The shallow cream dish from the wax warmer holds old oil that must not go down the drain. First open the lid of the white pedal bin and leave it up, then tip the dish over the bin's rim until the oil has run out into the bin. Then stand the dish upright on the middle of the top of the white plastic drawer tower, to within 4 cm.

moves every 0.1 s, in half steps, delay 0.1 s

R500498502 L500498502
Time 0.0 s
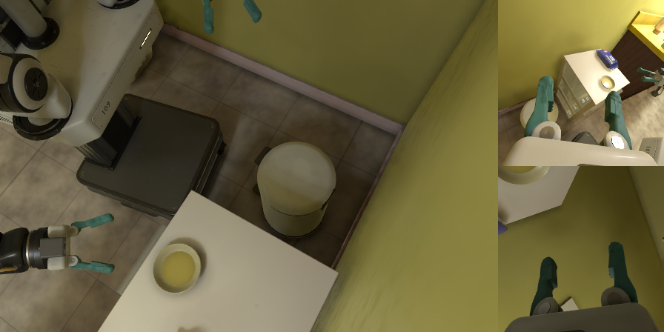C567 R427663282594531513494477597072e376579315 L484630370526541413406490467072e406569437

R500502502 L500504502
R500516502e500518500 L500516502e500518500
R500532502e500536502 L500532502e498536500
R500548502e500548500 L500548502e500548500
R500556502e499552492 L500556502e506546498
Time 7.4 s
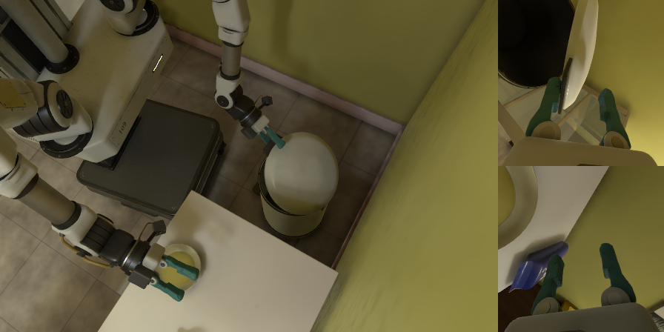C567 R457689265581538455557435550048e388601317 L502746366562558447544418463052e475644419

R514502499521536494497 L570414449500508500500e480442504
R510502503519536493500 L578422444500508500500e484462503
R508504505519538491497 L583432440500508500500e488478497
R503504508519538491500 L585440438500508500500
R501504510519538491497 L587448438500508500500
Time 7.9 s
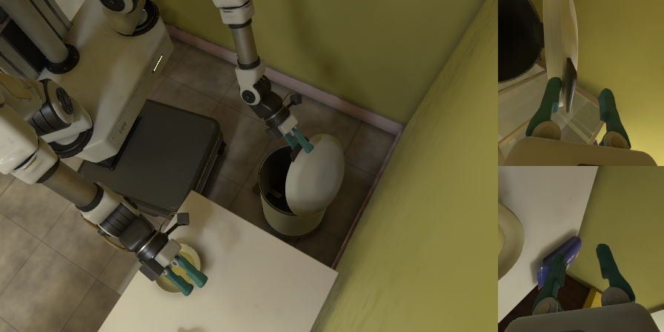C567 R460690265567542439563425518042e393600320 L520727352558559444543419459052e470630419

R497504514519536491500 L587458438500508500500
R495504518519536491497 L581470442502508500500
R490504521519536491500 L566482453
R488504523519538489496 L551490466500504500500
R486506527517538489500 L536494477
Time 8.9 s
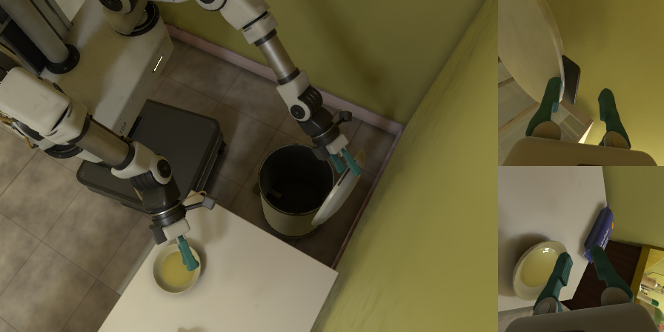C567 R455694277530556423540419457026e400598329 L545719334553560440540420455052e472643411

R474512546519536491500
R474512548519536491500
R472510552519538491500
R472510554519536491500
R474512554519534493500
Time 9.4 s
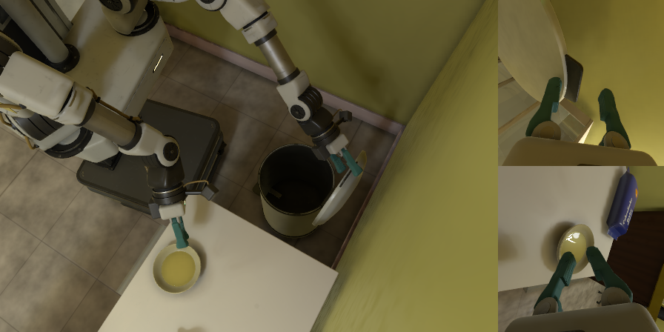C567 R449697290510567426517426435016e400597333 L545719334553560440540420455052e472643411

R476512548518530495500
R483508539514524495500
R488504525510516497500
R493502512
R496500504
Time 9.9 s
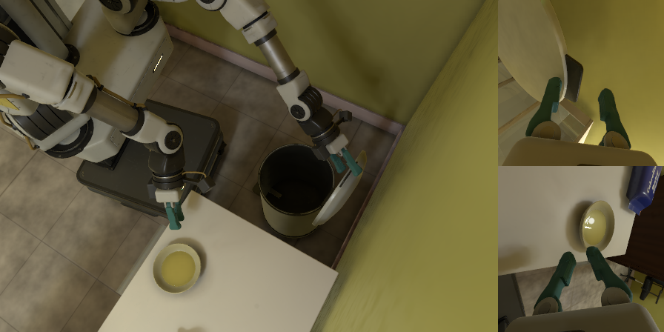C567 R445699299499575434500434425016e400596335 L545719334553560440540420455052e472643411

R498498500500502500500
hold
hold
R499504492504500498500 L492486505
R499512482510500499500 L485474513
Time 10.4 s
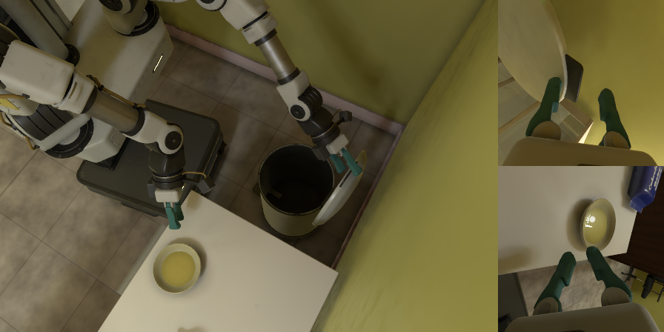C567 R445700299499575434499434425016e400596335 L545719334553560440540420455052e472643411

R498524470516500499500 L474456528500498500500
R499532462520500499500 L467448546500494500503
R497536460518500499500 L461446569502488502500
R496534468512498499500 L463456590502482502506
R498530478506498500500 L468470606502476504500e463428537
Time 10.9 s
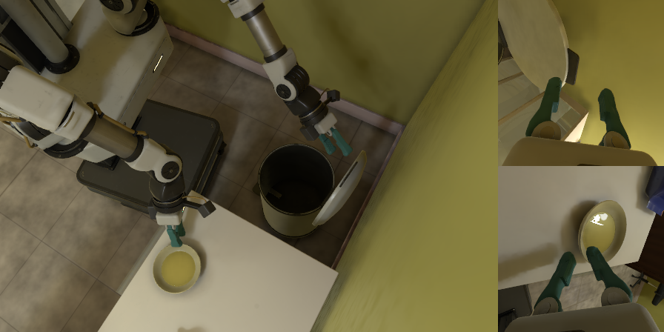C567 R445707291499584445498445416016e400599329 L537708345556561444543420458052e467627416

R499522486502500500484 L474484612502472504504
R500512494 L475490614502472504500
L477492617502472504503
L477494619502470504500
R500500502 L477494617504470504503
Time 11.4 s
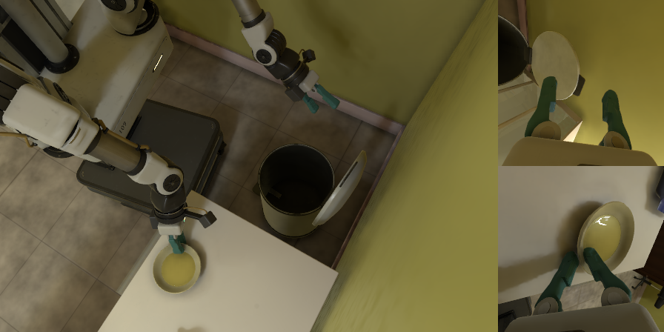C567 R445711288499585447499447415004e403602324 L531704373566563459554422468063e458612425

R498500504 L475492616504470502500
R498498506 L475492618502470502500e468472530
R500492506 L475494618502470504500e470476532
R499484508 L477494615502470504505e470478528
R499472510502500500500 L478492605502472504500
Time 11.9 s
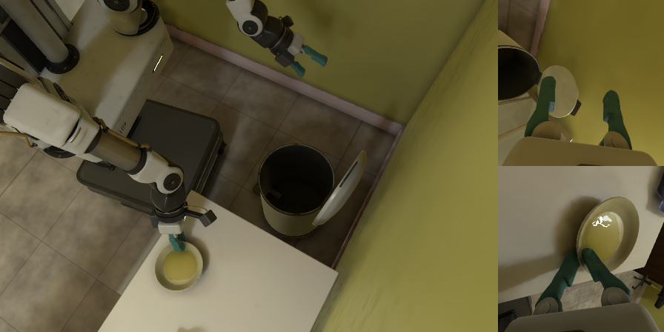C567 R445711289499585447499447415004e403602324 L526703402572565478563424482070e450604432

R499466512 L481492595502476502500
R499460514502500500500 L485494573502482502500
R499462514 L490498549502488502500
R499468510502500500500 L494498526
R499476508
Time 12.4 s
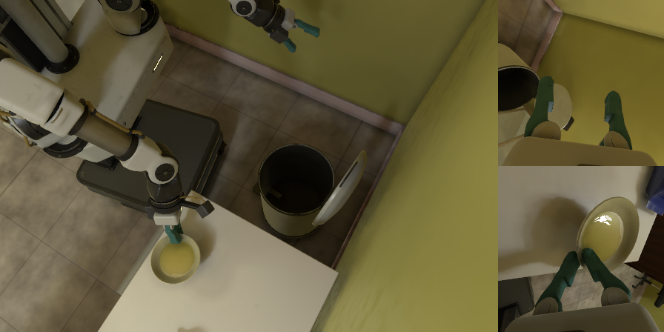C567 R445703292499586449499449414004e398597330 L522702421574567490567426491071e444600436

hold
R498494502
hold
hold
hold
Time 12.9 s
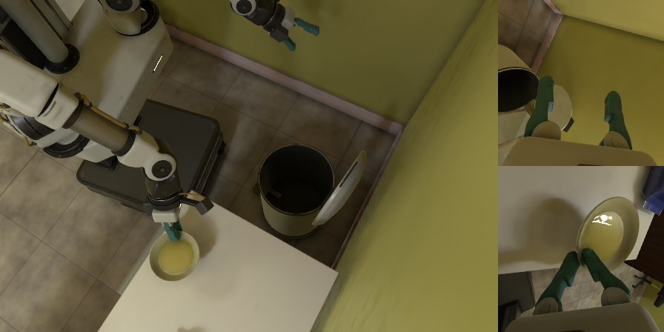C567 R445701293499586449499449414004e396596333 L522702421573567490567426491071e444600437

hold
R498496500
hold
hold
hold
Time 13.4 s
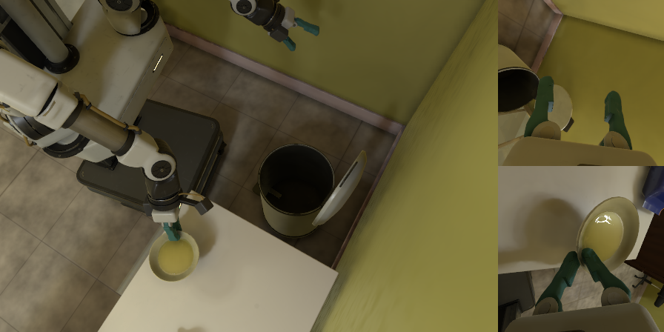C567 R445700293499586449499449414004e396596333 L522702421573567490567426491071e444600437

hold
hold
hold
hold
hold
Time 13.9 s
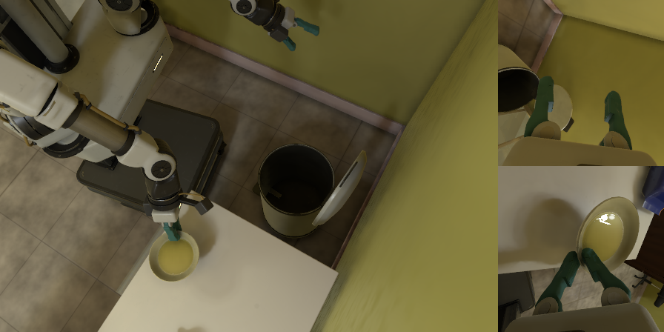C567 R445700293499586449499449414004e396596333 L522702421573567490567426491071e444600437

R505496508498498498500
R513496519500496500500
R526496534500492500500
R535498547500490500500
R548498562500486500500
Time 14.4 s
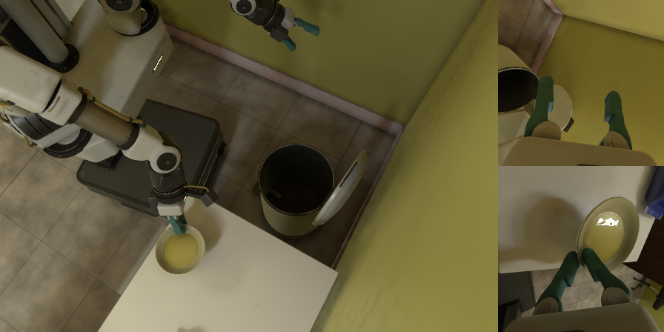C567 R448700297501586449502449414004e397596333 L522702421573567490567426491071e444600437

R559498575502482500500
R566498583502480500500
R570498589502478500500
R573498594502478500500
R575498596502478500500
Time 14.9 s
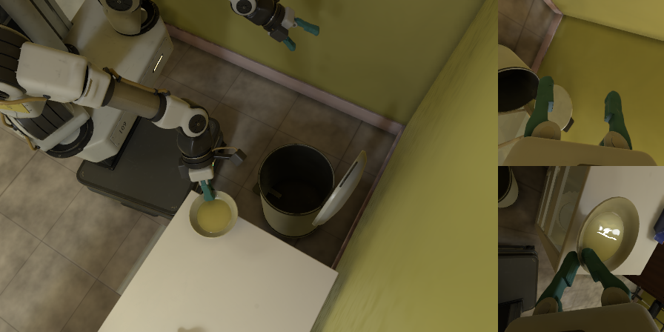C567 R465700317508587451516450415004e404599333 L522702421573567490567426491071e444600437

R573498594500478500500
R575500594500478498500
R573506592502478498500
R571514592502476500500
R570530589502474500500
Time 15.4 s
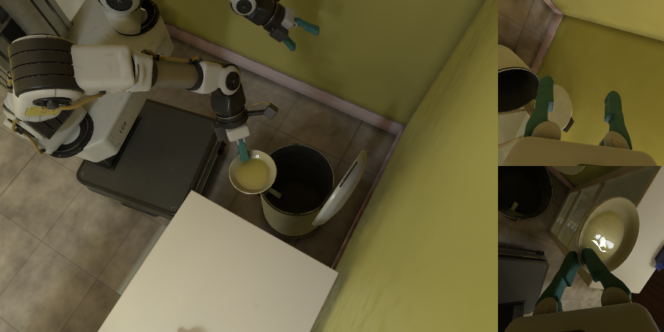C567 R484701340516588455532452418004e419607333 L522702421573567490567426491071e444600437

R568544585502474498500
R561562575502474498500
R553576566500474498500
R544592553500476498500
R535602543500478498500
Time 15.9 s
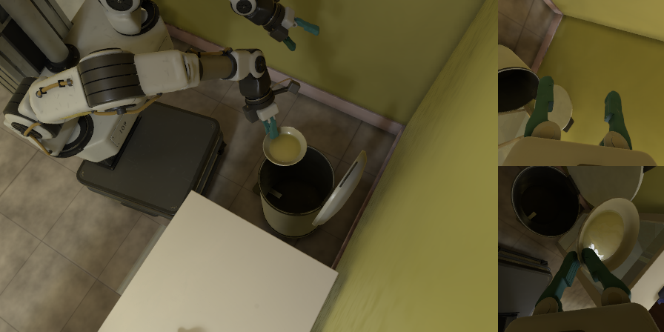C567 R500716360525588460549453427004e435623340 L522702421573567490567426491071e444600437

R524608528502478498500
R517612519502480498500
R511614513500482498500 L498498500
R507614511500484498500
R507608509500484498500
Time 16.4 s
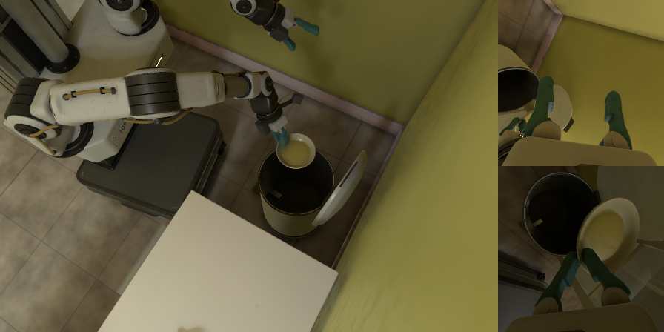C567 R505744367531588465561453436004e445643346 L522702421573567490567426491071e443600437

R505600508500486498500
R506584506502490496500
R506568506507496492500
R508550507511504487500
R510532507513512483500
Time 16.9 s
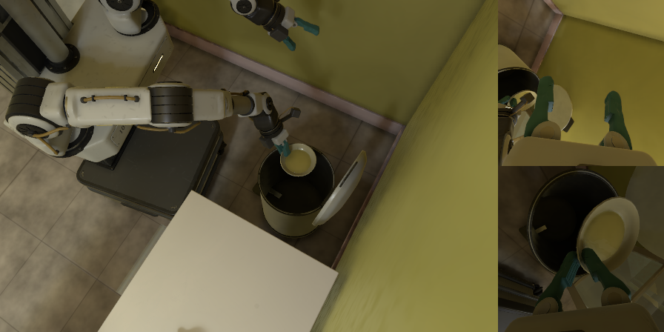C567 R507767369536588470564453439004e447662351 L522702421573567490567426491071e443600437

R510516507517518481500
R509504509520522479500
R507498509520526477500
R509496509520526477500
R509496509520526477500
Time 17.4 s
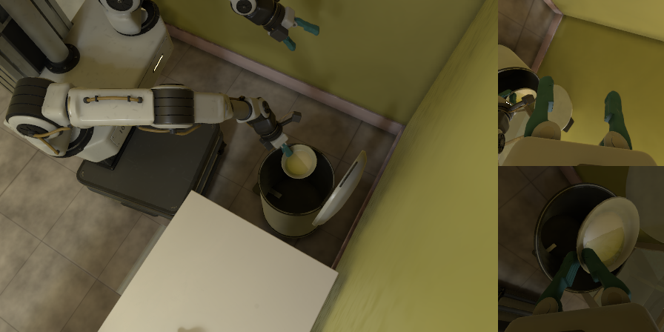C567 R510770371546585475543454423004e447666352 L522702421573567490567426491071e444600437

R510494507522526478500
R510494507522526476500
R512494505520526477500
R510494505520526477500
R512492505520526477500
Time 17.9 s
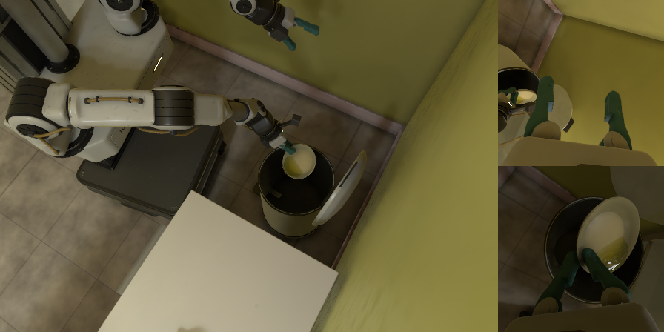C567 R513770373557579478516463408004e447667352 L522702421573567490567426491071e444600437

R512490505520524477500
R512490505520524477500
R510490503520526477500
R510492501520526477500
R510490501520526477500
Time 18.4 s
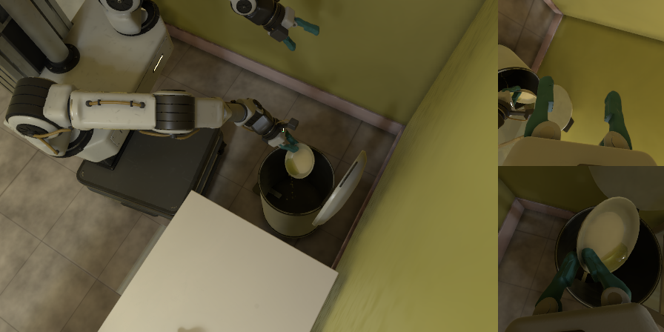C567 R516768374567571477489479403004e447669352 L522702421573567490567426491071e444600437

R510490501520526477500
R510488499522526478500
R508488499520524477500
R508488497520524477500
R508488499520526477500
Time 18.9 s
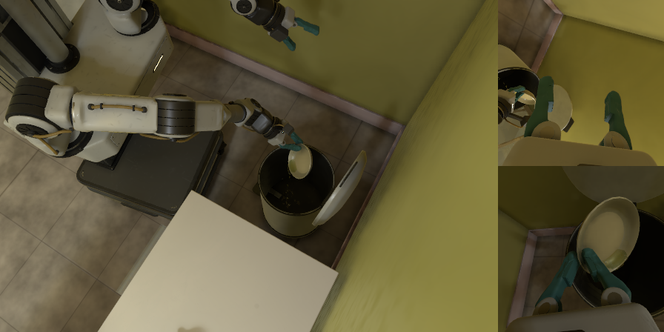C567 R519766374574562473465501406004e446673351 L522702421573567490567426491071e444600437

R508488497520526477500
R508488497520526477500
R506488494518522479500
R504488496515520481500
R502490496511516487500
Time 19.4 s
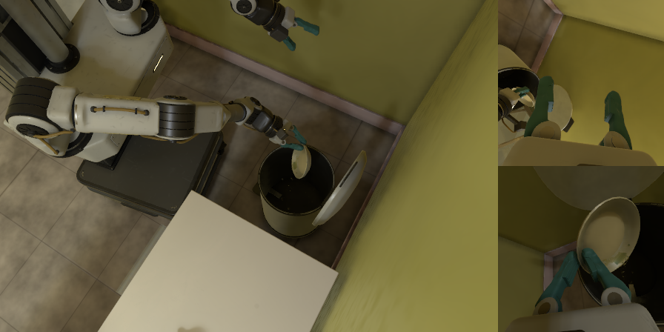C567 R521764373578553466448524418004e445677353 L522702421573567490567426491071e444600437

R500494498509510491500
hold
hold
hold
hold
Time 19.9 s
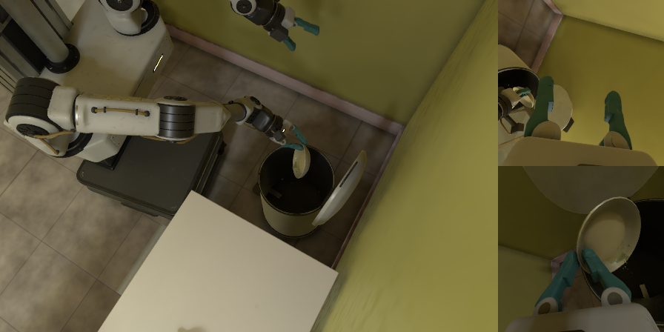C567 R521763373579550464445531423004e445678353 L522702421573567490567426491071e444600437

hold
hold
hold
hold
hold
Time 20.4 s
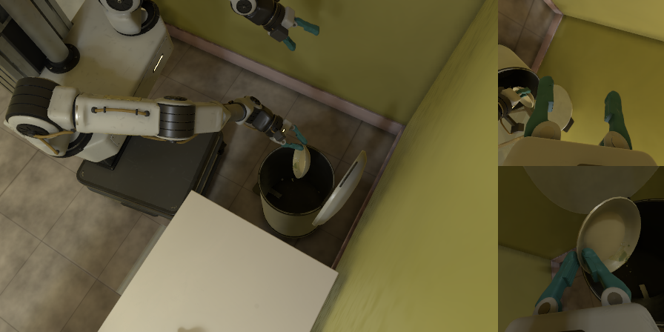C567 R521763373579550464445531422004e445678353 L522702421573567490567426491071e444600437

hold
hold
hold
hold
hold
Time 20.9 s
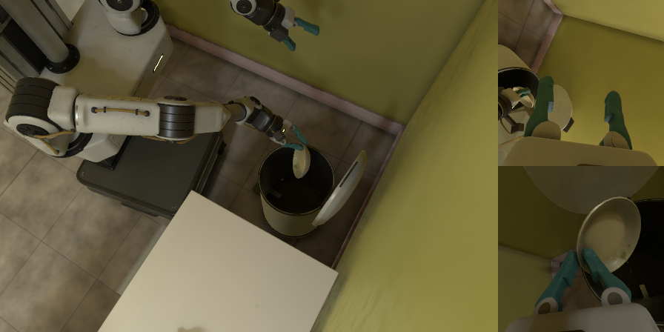C567 R521763373579550464445531422004e445678353 L522702421573567490567426491071e444600437

hold
hold
hold
hold
hold
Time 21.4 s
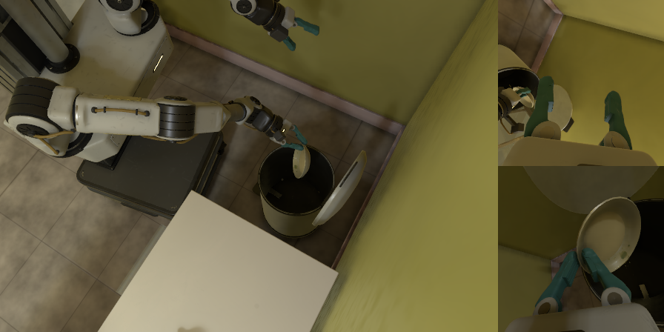C567 R521763373579550464445531422004e445678353 L522702421573567490567426491071e444600437

hold
hold
hold
hold
hold
